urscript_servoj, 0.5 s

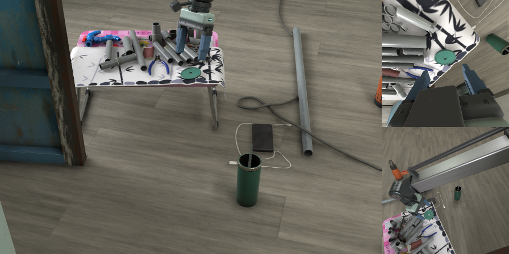R joints -67 64 328 321 1 -86 19, 420 875 295, -17 -34 -92, 75 -65 10, 78. Camera 436 -572 1141, -1 79 -62, 100 1 0
servoj([-1.1654, 1.1172, 0.328, 0.321, 0.0252, -1.5074, 0.3243])
rq_move(43)

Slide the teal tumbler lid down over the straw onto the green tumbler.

servoj([-1.1642, 1.1124, 0.329, 0.322, 0.0274, -1.4985, 0.3133])
rq_move(148)
